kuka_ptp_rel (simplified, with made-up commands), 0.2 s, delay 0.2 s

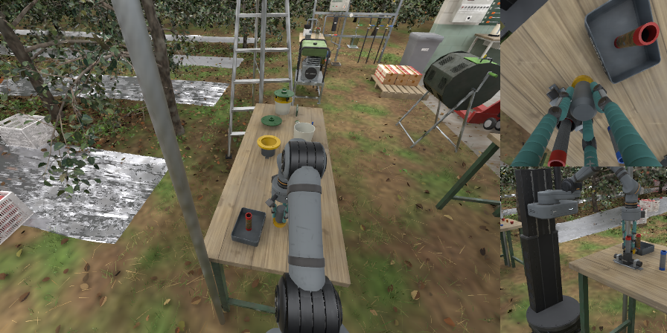R joints -43 35 51 88 -12 47 -15, 600 163 87, 1 0 -100, -17 99 0, 40. Torso joints 824. Base. Camera 23 185 847, 74 15 -65, 19 -98 0

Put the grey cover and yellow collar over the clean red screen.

PTP_REL {A1 3.98, A2 -5.23, A3 -5.58, A4 -0.08, A5 -1.84, A6 6.61, A7 -20.72}
GRIP(30.4)
